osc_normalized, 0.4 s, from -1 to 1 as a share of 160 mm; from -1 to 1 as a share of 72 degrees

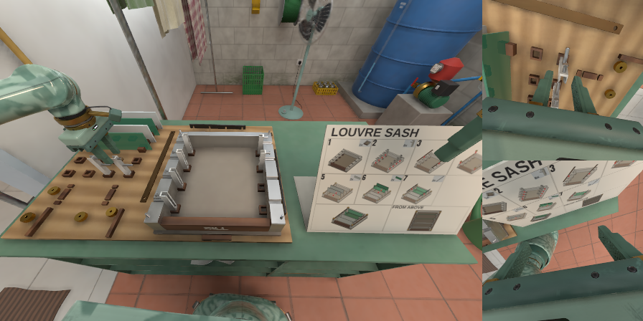R 401 -363 1058, -1 -1 -100, -1 -100 1, 110. L 488 435 879, 0 0 -100, -100 -8 0, 32. Base. Head 5 50. Camera 197 7 1246, 64 6 -77, 9 -100 0

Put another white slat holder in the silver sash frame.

[0.000, 0.000, 0.000, 0.000, 0.000, 0.000, -1.00, 0.002, 0.001, -0.139, 0.000, 0.000, 0.000, 0.43, 0.000, 0.000, 0.000, 0.000, 0.000]
